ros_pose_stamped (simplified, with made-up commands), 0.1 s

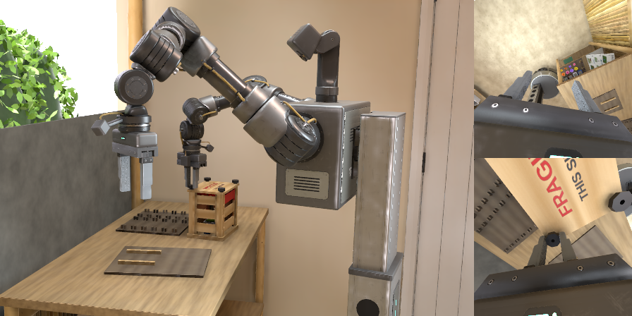R 624 -246 206, 0 -1 -100, -98 22 0, 26. L 280 611 383, -1 0 -100, 89 -46 -1, 80. Base. Camera -362 1524 618, 41 -90 -15, -91 -41 2
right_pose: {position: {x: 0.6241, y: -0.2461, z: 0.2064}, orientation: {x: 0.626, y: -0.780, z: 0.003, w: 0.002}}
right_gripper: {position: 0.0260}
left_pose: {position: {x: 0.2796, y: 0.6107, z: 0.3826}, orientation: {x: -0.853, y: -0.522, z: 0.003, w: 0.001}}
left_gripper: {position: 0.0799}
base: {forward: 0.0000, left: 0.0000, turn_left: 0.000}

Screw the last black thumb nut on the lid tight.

right_pose: {position: {x: 0.6245, y: -0.2460, z: 0.2063}, orientation: {x: 0.404, y: -0.915, z: 0.002, w: 0.003}}
right_gripper: {position: 0.0000}
left_pose: {position: {x: 0.2797, y: 0.6106, z: 0.3826}, orientation: {x: -0.853, y: -0.522, z: 0.003, w: 0.001}}
